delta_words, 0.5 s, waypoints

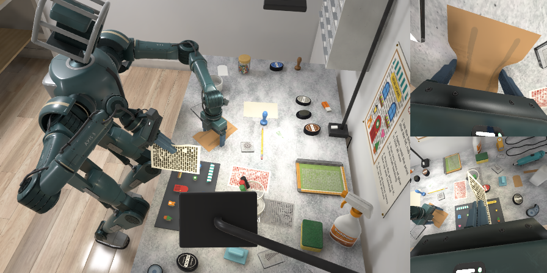R -110 782 679, 69 71 -13, -18 0 -98, 0. L 17 1074 994, 1 100 1, 66 0 -75, 92. Base. Camera 1086, -1 73 68, 100 2 0

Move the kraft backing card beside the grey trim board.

R right 1 down 1 open 1 L left 50 down 6 near 16 cw 21 tipleft 1 close 1 B500500500
